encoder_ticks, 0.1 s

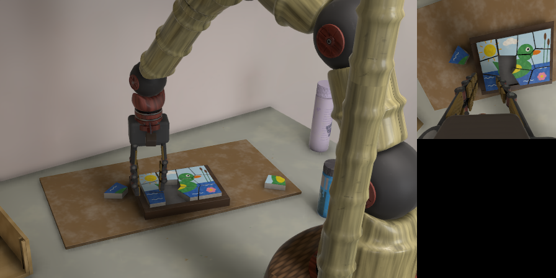R joints 1 24 40 77 0 38 30, 642 -8 76, 1 0 -100, -51 -86 0, 48. Torso joints 360. Camera -343 728 851, 64 -61 -47, -67 -74 4
2056,2327,2501,2921,2045,2483,2393,48,360

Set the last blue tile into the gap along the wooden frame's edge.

2042,2385,2469,2855,2048,2520,2581,48,360
